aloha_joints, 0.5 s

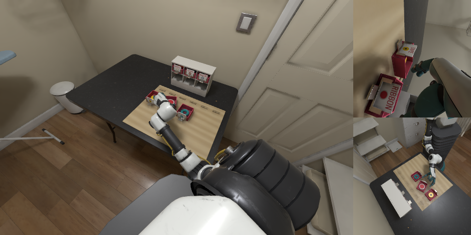R joints 10 7 102 -24 -51 -34, 537 -378 829, 31 -77 -56, 93 38 0, 96, tips 15 -10 124, 23 103 125, 6 103 125, -10 40 66, -21 39 60. Torso joints 295. Base. Head -40 49. Camera 86 -53 1387, 44 -42 -79, -64 -77 5
[0.172, 0.130, 1.774, -0.424, -0.887, -0.588, 1.00, 0.015, -0.010, 0.124, 0.023, 0.103, 0.125, 0.006, 0.103, 0.125, -0.010, 0.040, 0.066, -0.021, 0.039, 0.060, 0.295, 0.000, 0.000, 0.000, -0.698, 0.854]

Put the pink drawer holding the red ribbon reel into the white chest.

[0.067, 0.400, 1.871, 0.065, -0.774, -0.814, 1.00, 0.015, -0.009, 0.123, 0.023, 0.103, 0.125, 0.006, 0.104, 0.125, -0.010, 0.040, 0.067, -0.021, 0.039, 0.060, 0.295, 0.000, 0.000, 0.000, -0.698, 0.854]
